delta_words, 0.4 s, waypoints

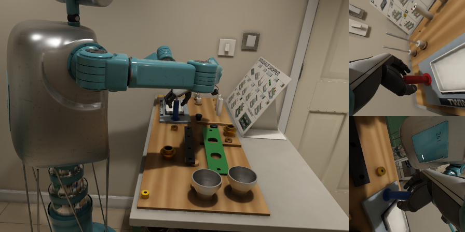R 39 437 1105, -16 88 45, -94 1 -35, 40, tips 15 20 124, 21 74 125, 4 74 125. L 27 436 1357, -22 89 40, -86 1 -50, 39, tips 15 -20 124, 21 -74 126, 4 -74 125. Base. Camera 532, 3 41 91, 100 -7 0

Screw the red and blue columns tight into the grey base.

R up 2 away 1 open 3t500498500i500501500m500502500 L up 3 open 3t500502500i500499500m500498500 B500500500
